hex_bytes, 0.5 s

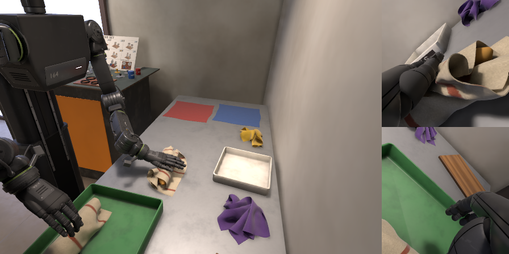R -297 441 340, -5 100 1, 97 5 -25, 81, tips 13 -11 103, 17 89 104, 4 90 105, -11 90 102, -24 88 86. L -91 586 673, 30 95 -2, -95 30 3, 25, tips 48 -87 61, 23 -121 81, 4 -129 86, -15 -121 82, -34 -103 72. Base. Camera 1383, 1 48 88, 100 -3 0

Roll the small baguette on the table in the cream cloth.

8008008008008008000008008008008008008008008008008008008008008008007FF71986C77E7FE80AAB080580780C8017F17EF800800800800800800800800800800800800
